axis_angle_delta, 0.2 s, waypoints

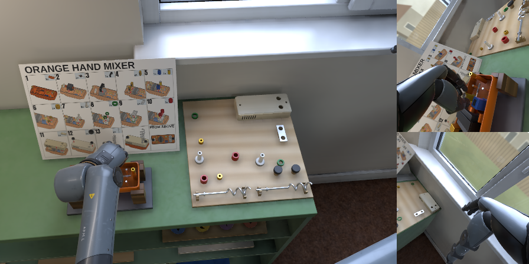R 421 -331 405, 0 0 -100, 100 0 0, 96, tips 17 -13 122, 29 106 123, 6 107 125, -18 107 121. L 591 380 122, 30 6 -95, -56 82 -13, 15, tips 16 -31 123, 25 -63 125, 6 -62 125, -13 -42 58. Camera 104 381 1011, 48 -24 -84, -41 -91 4

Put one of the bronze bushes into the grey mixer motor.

right position: 0.0 0.0 0.0; thumb: 0.0 0.0 0.0; index: 0.0 0.0 0.0
left position: 0.0 0.0 -0.1; rotation: 0.00 0.99 0.10 0.1; gripper: 1.8; thumb: 0.0 0.2 0.0; index: 0.0 -0.1 0.0; middle: 0.0 -0.2 0.0; ring: 0.0 0.1 0.6
